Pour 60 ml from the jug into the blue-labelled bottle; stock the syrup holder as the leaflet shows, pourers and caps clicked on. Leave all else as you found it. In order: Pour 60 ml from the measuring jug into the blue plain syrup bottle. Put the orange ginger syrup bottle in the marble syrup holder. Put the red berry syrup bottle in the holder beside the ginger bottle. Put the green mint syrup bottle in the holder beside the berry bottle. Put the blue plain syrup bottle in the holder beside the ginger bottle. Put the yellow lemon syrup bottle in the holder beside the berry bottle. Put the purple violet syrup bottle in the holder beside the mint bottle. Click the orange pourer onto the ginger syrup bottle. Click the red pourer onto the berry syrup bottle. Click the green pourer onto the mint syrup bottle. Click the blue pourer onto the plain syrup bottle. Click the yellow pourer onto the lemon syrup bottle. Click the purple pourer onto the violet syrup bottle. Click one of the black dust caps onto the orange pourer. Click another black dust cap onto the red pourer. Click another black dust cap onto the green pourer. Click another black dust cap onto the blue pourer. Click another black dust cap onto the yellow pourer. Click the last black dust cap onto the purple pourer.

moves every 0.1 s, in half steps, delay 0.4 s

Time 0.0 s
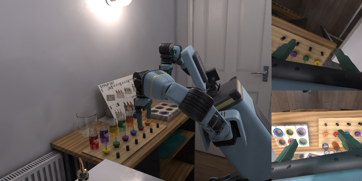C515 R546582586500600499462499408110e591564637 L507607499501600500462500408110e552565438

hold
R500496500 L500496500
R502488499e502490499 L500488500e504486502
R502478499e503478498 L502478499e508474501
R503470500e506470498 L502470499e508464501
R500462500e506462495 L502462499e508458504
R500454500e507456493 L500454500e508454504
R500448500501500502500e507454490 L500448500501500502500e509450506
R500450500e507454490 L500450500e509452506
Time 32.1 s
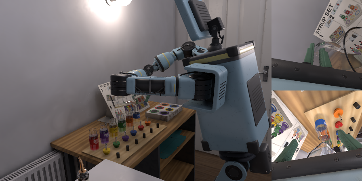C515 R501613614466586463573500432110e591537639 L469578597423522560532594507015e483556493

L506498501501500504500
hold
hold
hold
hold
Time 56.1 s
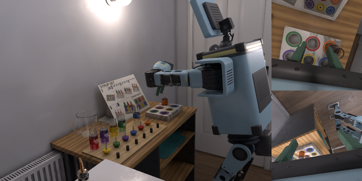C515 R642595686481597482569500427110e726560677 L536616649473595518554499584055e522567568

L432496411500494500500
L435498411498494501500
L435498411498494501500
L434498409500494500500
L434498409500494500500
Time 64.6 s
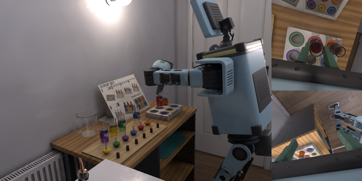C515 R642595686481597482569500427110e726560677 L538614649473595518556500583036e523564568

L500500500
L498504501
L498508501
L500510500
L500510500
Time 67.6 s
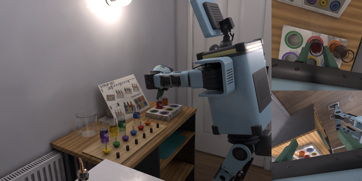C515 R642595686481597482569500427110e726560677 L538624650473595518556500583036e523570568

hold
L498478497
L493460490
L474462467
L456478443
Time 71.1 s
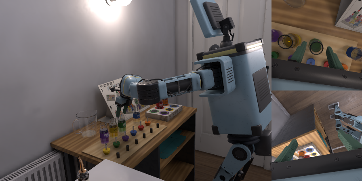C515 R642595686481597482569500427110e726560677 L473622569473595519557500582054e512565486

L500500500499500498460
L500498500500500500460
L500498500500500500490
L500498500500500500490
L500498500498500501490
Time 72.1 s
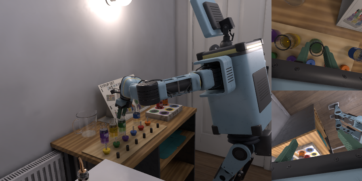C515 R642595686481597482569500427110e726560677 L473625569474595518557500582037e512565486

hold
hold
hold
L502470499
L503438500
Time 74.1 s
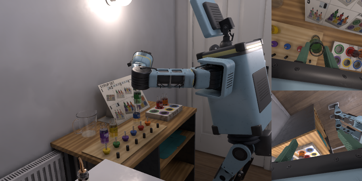C515 R642595686481597482569500427110e726560677 L500590601473595518556500583037e506554516

L559548571
L547568555
L531576539
L517566520
L506548505
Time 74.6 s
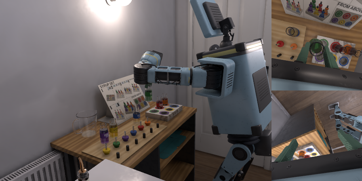C515 R642595686481597483569500427110e726560677 L517593621473595518556500583037e509554541

L500522500
hold
L500498500
hold
L500500500
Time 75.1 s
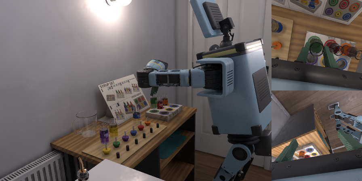C515 R642595686481597482569500427110e726560677 L526612632473595518556500583037e512563551

L500504500
L502508499499500498500
L502510499
L500510500
L500510500
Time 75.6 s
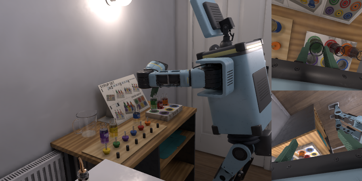C515 R642595686481597482569500427110e726560677 L526613632473595518557500583037e512563551

L500510500
L500510500
L502510499
L502508499
L500508500
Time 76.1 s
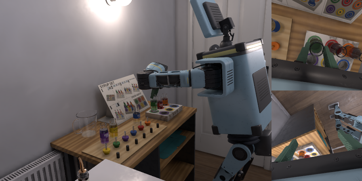C515 R642595686481597482569500427110e726560677 L526616632474595518557500583037e512565551

L500510500
L500512500
L500510500498500501500
L500510500
L502510499
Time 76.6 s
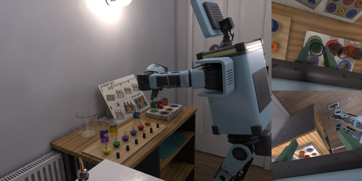C515 R642595686481597482569500427110e726560677 L526619632474595518556500583037e512566551

L502510499
L499510498
L499510498
L500510500
L502510499
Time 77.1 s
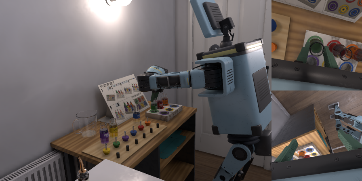C515 R642595686481597482569500427110e726560677 L526622632473595517557501582037e513568551

L500498500
hold
hold
hold
hold
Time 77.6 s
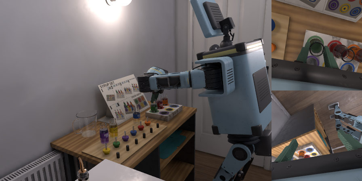C515 R643595685481597482569500427110e726560677 L526624632473595518556501583037e513569551

hold
L500500500500500500518
hold
hold
hold
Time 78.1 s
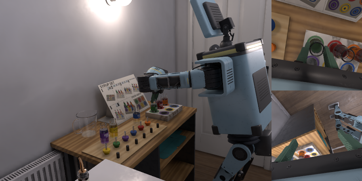C515 R642595686481597482569500427110e726560677 L526624632473595517556501583037e513569551

hold
hold
hold
L499478498
L495460494
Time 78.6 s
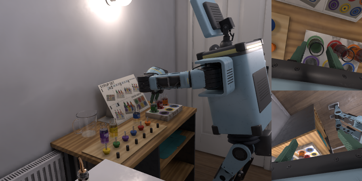C515 R642595686481597482569500427110e726560677 L526624632473595517556501583055e513569551

L476460473
L455474451
L437482437
L429488430
L428492429
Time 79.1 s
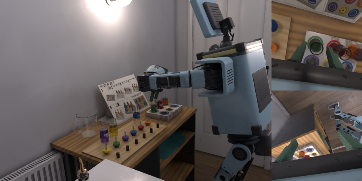C515 R642595686481597482569500427110e726560677 L526619632473595518557501583055e512567550

L429494430503500500500
L435498434
L441502439e498492432
L455508456
L472512471
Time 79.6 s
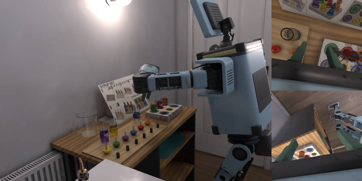C515 R642595686481597482569500427110e726560677 L511615618474595518557501583055e507565531

L486510488
hold
L500500500
hold
hold
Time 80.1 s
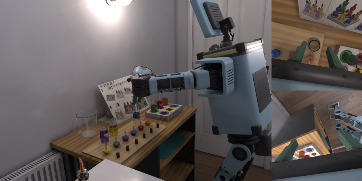C515 R642595685481597482569500427110e726560677 L496616602474595519557499582055e506564514

hold
hold
L500502500
hold
hold
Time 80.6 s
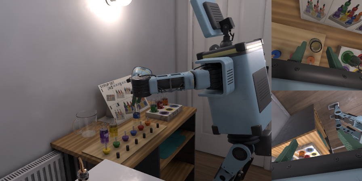C515 R642595686481597482569500427110e726560677 L495616601474595519557499582055e506564514

hold
L500518500
L500536500
L500540500
L498530501
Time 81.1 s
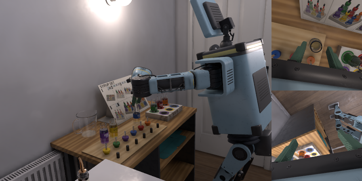C515 R642595686481597482569500427110e726560677 L495617601474595519557500582055e506564514

L500518500498500501500
hold
hold
L500500500500500500460
L500500500500500500460
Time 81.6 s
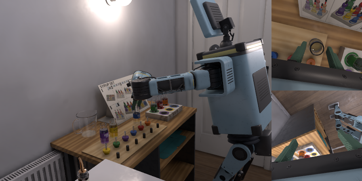C515 R642595686481597482569500427110e726560677 L495623601474595519557500582055e506568514

L500500500500500500460
L501500502500500500461
hold
hold
L500472500
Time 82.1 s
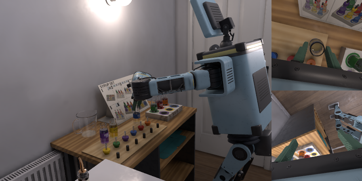C515 R642595686481597482569500427110e726560677 L495625601473595518557501582047e506568515

L501442502
L507414507
L518404511
L531402522e497454527
L545410534e499454540
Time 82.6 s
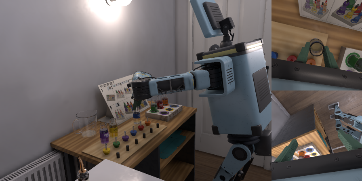C515 R642595686481597482569500427110e726560677 L495623601473595518557501582037e506567515

L560426545e503462555
L569440554e507468567
L578460560e510476575
L583474563e514482581
L584484565502502499500e520486582
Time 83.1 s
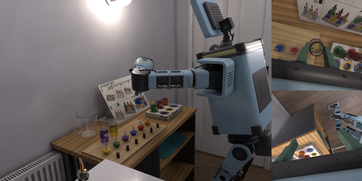C515 R642595686481597482569500427110e726560677 L502599606473595518557500582037e506557521

L584490565e527488584
L586494564e532488585
L587498565
L587500565
L586502564
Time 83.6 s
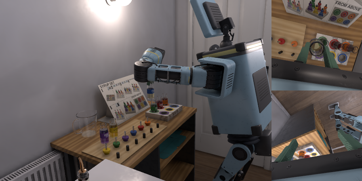C515 R642595686481597482569500427110e726560677 L523588622473595518557500582037e509550542

L583514563
L581528560
L574548555
L564564547
L546578536e535534539
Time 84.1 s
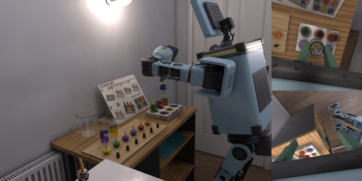C515 R642595686481597482569500427110e726560677 L546588640473595518557500582037e521548565

L528582522
L513570511
L504548502
L502524499
hold
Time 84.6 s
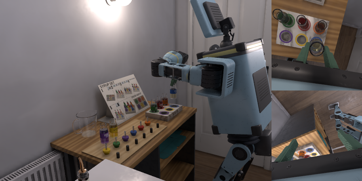C515 R642595686481597482569500427110e726560677 L565602653473594519557500582037e534555581

hold
hold
L497500500
L496504501497500500500
L496508501
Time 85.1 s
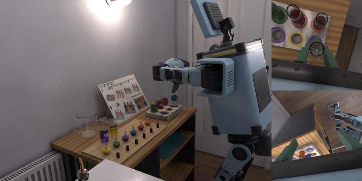C515 R642595686481597483569500427110e726560677 L567614655473594519557500582037e536561582

L498510501
L498510501500498500500
L500510500
L500510500
L500510500
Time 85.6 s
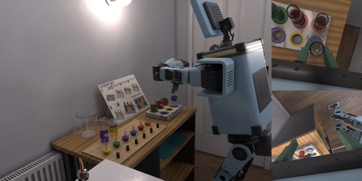C515 R642595686481597482569500427110e726560677 L566615655473595518557501582037e536561582

L500510500
L502510499
L502510499
L500510500
L500510500
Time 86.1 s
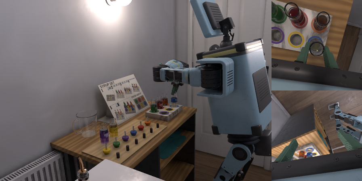C515 R642595686481597482569500427110e726560677 L566618655473595517557501582037e536563582

L500510500
L500510500
L500510500
L500510500
L502510499
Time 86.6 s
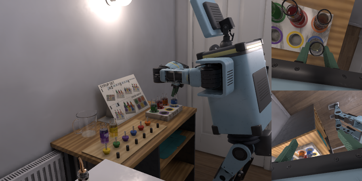C515 R642595686481597482569500427110e726560677 L566621655473595517557501582037e536565582

L502510499
L500498500
hold
hold
hold
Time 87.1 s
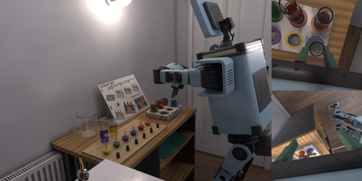C515 R642595686481597482569500427110e726560677 L566624655473595517557501583037e536566582

hold
hold
hold
hold
hold
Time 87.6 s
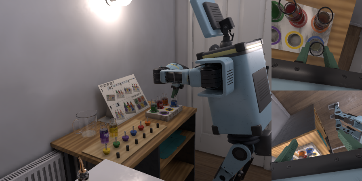C515 R642595686481597482569500427110e726560677 L566624655473595517557501582037e536566582

L500500500500500500518
hold
hold
hold
hold
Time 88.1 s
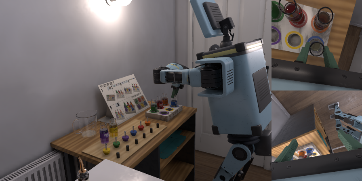C515 R642595686481597482569500427110e726560677 L566624655473595517557501582037e536566582

hold
L498478497
L493456490
L469460468
L442476444
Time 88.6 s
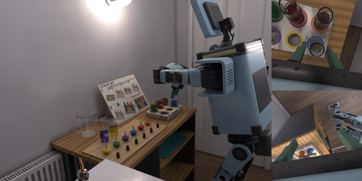C515 R642595686481597482569500427110e726560677 L566624655473595517557501582055e536566582

L427488430500500500500
L422494423
L424498422
L424496422e446490408
L422496423
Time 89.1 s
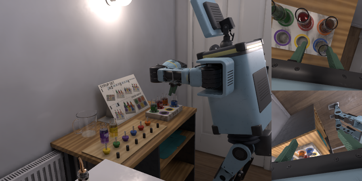C515 R643595686481597482569500427110e726560677 L561617650473595517557501582055e529563576

L422498423
L421498422500500500500
L422496423
L421496422
L422498423
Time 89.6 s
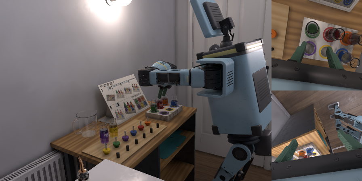C515 R642595686481597482569500427110e726560677 L538615627473595518557501582055e513561552

L422498423500500503500e494490400
L423496425
L422494423
L421496422
L421498422
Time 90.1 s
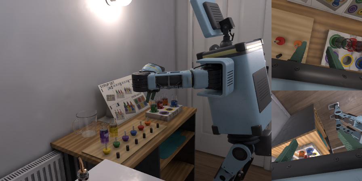C515 R642595686481597482569500427110e726560677 L516614606474595518557500582055e506561523

L421498422
L421496422
L422496423
L422498423e523492444
L424500422
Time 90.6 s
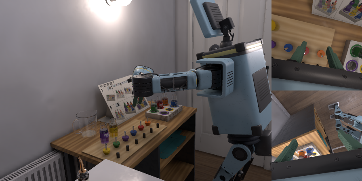C515 R642595686481597482569500427110e726560677 L495613585473595518557501582055e508560498

L426500425501500502500
L429506430
L448510449
L465512466
L484508485
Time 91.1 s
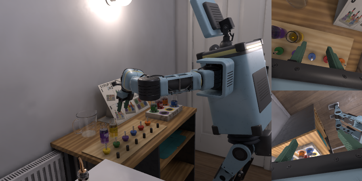C515 R642595686481597482569500427110e726560677 L473613565473595518557500582055e514559482

hold
hold
L500500500
L500504500
L500522500
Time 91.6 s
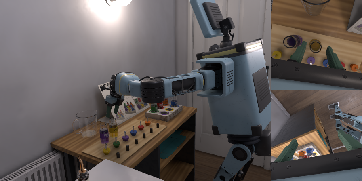C515 R642595686481597482569500427110e726560677 L461615552473594519557500582055e517560477

L503542500500498500500
L503546498
L503538498
L502522499
L501508502499500498500
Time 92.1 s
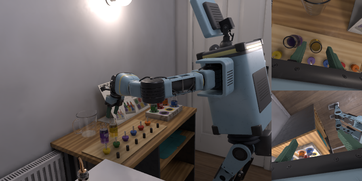C515 R642595686481597482569500427110e726560677 L461616552473594519557500582055e517560477

hold
L500500500500500500460
L500500500500500500460
L500500500500500500460
L500500500500500500490
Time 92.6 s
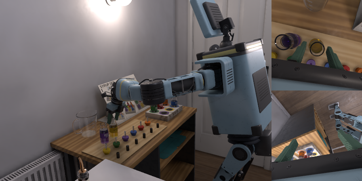C515 R642595686481597482569500427110e726560677 L461625552473595518556500583055e516562477

L500500500500500500490
L500500500500500500490
hold
hold
hold
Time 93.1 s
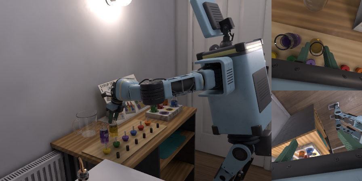C515 R642595686481597482569500427110e726560677 L461625552473595518556500583037e516562477

hold
L507478507
L520458517
L541448539
L561452560e490484517
